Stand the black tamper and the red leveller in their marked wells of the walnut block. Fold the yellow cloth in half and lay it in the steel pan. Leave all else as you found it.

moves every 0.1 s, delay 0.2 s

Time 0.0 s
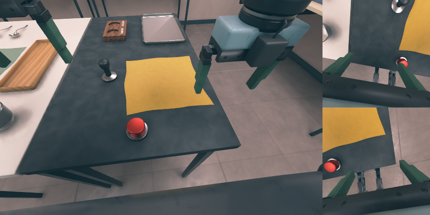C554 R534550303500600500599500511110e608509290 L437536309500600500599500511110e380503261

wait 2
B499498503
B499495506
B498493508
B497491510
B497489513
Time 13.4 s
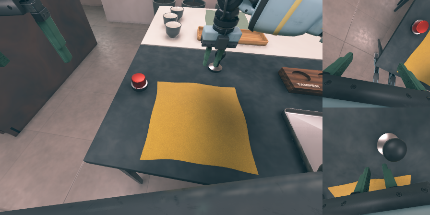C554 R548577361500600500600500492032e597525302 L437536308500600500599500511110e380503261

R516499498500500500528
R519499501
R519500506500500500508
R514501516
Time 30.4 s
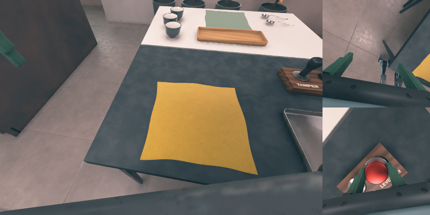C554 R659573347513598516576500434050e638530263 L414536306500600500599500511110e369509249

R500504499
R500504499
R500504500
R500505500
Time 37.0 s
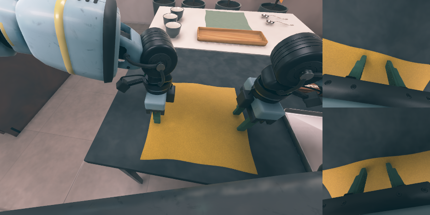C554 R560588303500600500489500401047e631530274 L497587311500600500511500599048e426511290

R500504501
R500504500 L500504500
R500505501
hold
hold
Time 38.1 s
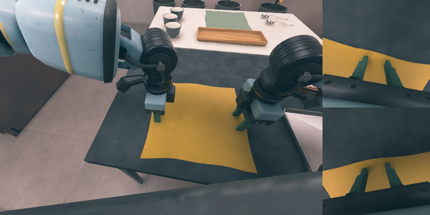C554 R560589303500600500490500401038e631531275 L497587311500600500510500599038e426511291

R500504501500500500490 L500503499499500500492
L500504500
R501504501500500500490 L500504500500500500490
R501504501500500501490 L500504500500500500490
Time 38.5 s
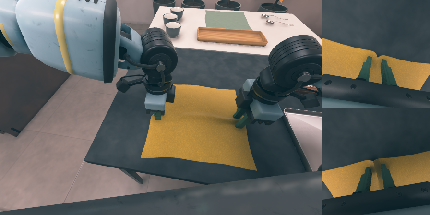C554 R560589303500600500489500401024e631530275 L497587311500600500511500599023e426511291

R501504501500500500492 L499504499499500500494
R501504501500500500493
R500504501500500500495 L499504500499500500495
hold
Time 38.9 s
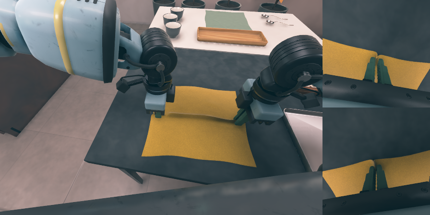C554 R560589304500600500490500401006e631531275 L497587311500600501511499599008e426511290

hold
hold
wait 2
R501495500 L499495500
R501485500 L499486500
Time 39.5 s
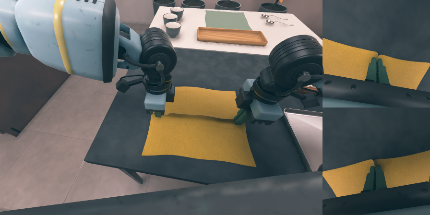C554 R560589304500600500490500401002e631531275 L497587311501600500511500599002e425511291

R500473500 L500472501
R500463500 L499463500
R500459499 L499459500
R500458499e498482499 L500458501
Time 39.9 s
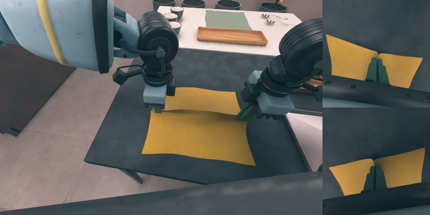C554 R560578303500600500489500401002e631527274 L497577310500600500511500599002e424506288

R501458500e495480500 L500458501
R501458500 L500458500
R500459499 L500459500e503480490
R500462499 L500461501e503486493
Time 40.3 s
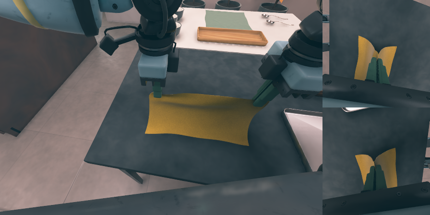C554 R560559303500600500489500401002e630520274 L497558310501600500511500599002e424499285

R500470500 L500470500e502497499
R500479501 L499479500e501500500
R500489500 L500489501e501499499
Le501500500
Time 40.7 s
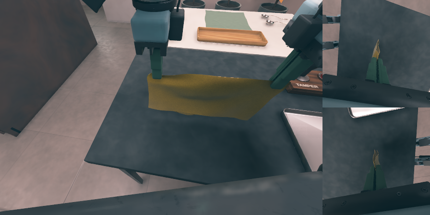C554 R560546303500600500489500401002e628514274 L497544310500600500511500599002e425496283

R501500500 L500500500
hold
hold
hold
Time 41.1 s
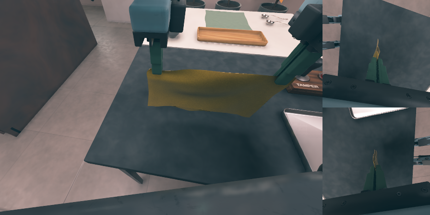C554 R560545303500600500489500401002e627514274 L497543310500600500511500599002e425495283

hold
hold
hold
B500499499
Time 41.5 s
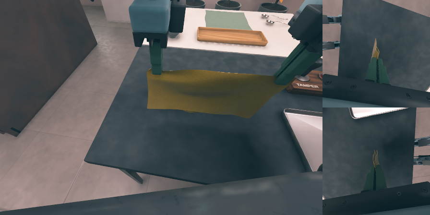C554 R560545303500600500489500401002e627514274 L497543310500600500511500599002e425495283

B499496494
B498491485
B496486476
B494480468
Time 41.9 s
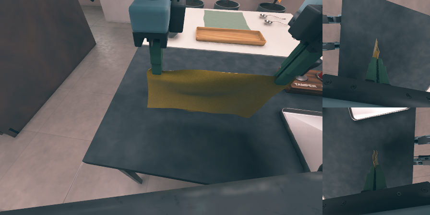C554 R560545303500600500489500401002e628514274 L497543311501600500511500599002e425495283

B493475460
B492471453
B491469448
B490467445
